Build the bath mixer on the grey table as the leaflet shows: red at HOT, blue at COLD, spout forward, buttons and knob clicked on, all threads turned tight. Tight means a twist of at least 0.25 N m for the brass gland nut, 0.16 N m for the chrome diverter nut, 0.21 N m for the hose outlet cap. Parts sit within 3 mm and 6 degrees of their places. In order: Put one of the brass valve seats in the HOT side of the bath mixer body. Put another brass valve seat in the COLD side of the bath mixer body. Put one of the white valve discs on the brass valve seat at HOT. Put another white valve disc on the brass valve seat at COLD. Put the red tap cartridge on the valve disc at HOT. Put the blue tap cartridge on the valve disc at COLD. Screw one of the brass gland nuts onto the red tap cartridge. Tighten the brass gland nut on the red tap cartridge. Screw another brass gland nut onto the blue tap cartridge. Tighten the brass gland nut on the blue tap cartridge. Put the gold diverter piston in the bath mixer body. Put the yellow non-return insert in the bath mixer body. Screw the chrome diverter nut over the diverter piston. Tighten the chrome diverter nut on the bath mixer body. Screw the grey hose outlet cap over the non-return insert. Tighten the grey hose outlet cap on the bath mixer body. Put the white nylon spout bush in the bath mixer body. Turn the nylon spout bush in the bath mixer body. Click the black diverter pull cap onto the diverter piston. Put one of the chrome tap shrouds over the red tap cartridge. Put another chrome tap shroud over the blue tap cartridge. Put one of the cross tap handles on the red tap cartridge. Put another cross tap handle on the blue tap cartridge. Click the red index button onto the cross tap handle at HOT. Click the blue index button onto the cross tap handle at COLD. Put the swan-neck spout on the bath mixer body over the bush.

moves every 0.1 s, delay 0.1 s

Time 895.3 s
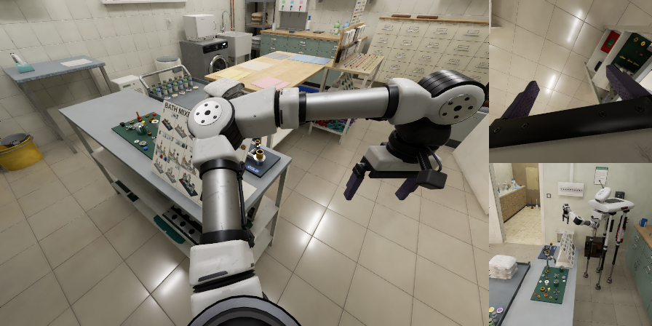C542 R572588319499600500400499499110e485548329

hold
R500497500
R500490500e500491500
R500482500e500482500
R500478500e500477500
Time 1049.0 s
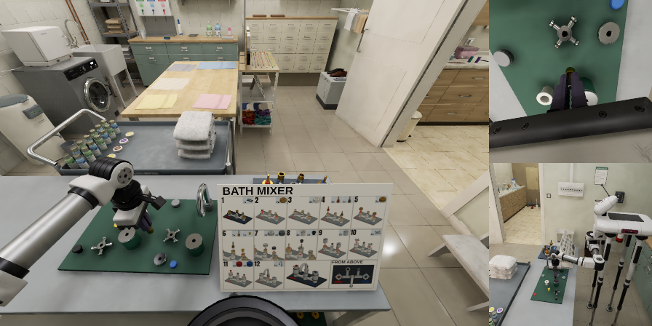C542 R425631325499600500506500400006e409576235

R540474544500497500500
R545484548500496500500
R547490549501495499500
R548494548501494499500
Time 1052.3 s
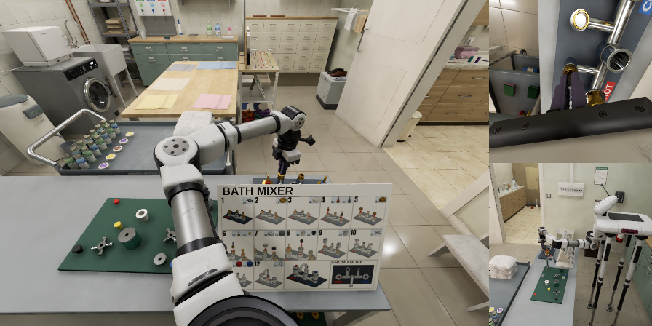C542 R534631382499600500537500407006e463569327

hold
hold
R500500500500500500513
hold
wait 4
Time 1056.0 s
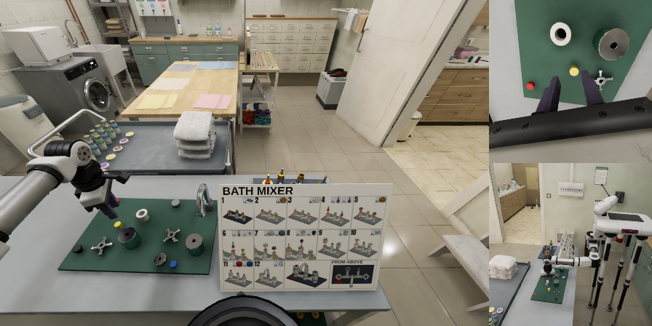C542 R395629333500600500537500407035e409570245

hold
R500500500
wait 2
R500510500
R500521499
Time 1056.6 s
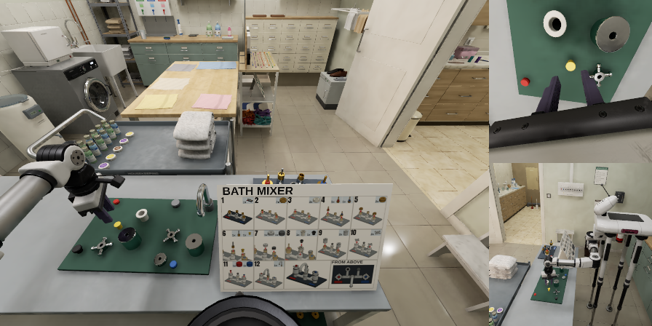C542 R393630332500600500537500407035e409571243

R500528499
R500527500
R500522500
R500516500
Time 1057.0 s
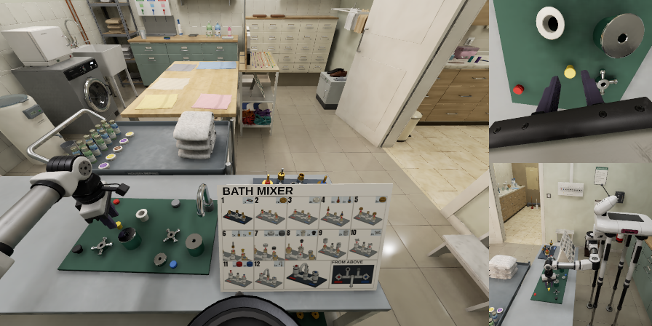C542 R393639331500600499537500407035e409575243

R500508500
hold
hold
hold
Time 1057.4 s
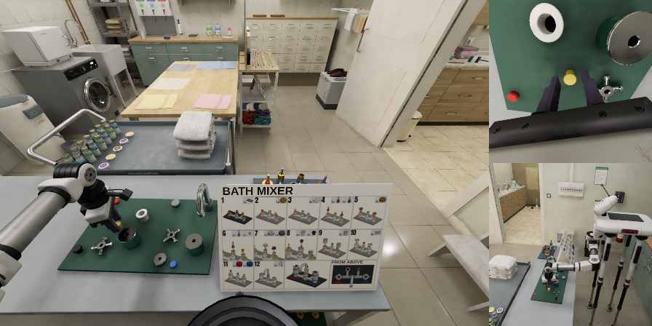C542 R393644332500600500537500407035e408578243

R500500500500500500479
hold
hold
hold
hold
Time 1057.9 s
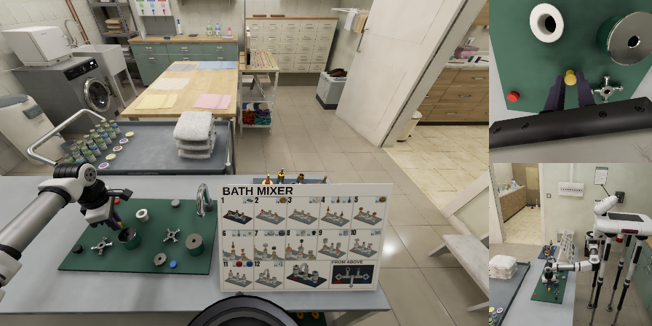C542 R393644332500600500537500407019e408578244

hold
R500496500500500500492
R500489500
R501475500
R503460501e501484500
